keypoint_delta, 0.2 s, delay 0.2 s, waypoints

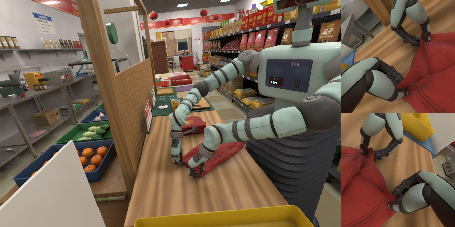R -6 500 622, 15 98 12, -45 18 -88, 6, tips 13 28 105, 18 49 106, 3 45 105. L 65 500 537, 15 98 13, 97 -18 19, 9, tips 13 -27 105, 18 -48 106, 4 -49 105. Base. Camera 1333, -4 37 93, 99 10 0

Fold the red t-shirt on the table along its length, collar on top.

R502504503497501497503499507t499506499i499491499m500493499 L502504500493502499510499502t500489500i500510499m500506500 B500500500
